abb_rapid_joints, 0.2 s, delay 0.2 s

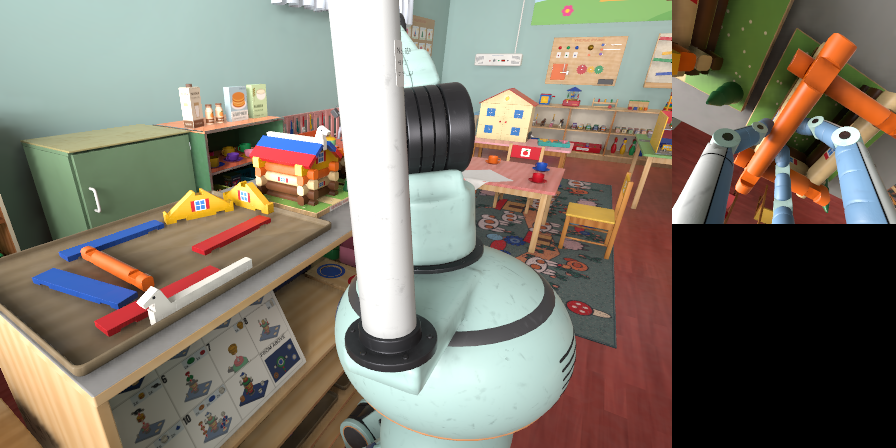R joints 56 60 40 10 80 32, 374 -550 932, 0 9 -100, 0 -100 -9, 29, tips 0 -21 149, 20 11 146, -21 10 147. Torso joints 265. Base. Camera -222 487 1197, 51 -76 -40, -83 -56 1
MoveAbsJ [55.9,60.2,39.7,10.0,79.5,31.9], vmax, fine, tool0;
g_MoveTo 28.8;
Set_thumb [0.0,-21.3,149.4];
Set_index [20.1,10.5,146.1];
Set_middle [-20.9,10.1,146.6];
Set_torso [265.4];
Set_base [0.0,0.0,0.0];

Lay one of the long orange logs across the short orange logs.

MoveAbsJ [55.8,60.5,39.9,9.9,79.1,31.4], vmax, fine, tool0;
g_MoveTo 14.1;
Set_thumb [0.0,3.7,137.1];
Set_index [10.3,-7.2,138.0];
Set_middle [-11.8,-7.1,139.2];
Set_base [0.0,0.1,0.0];
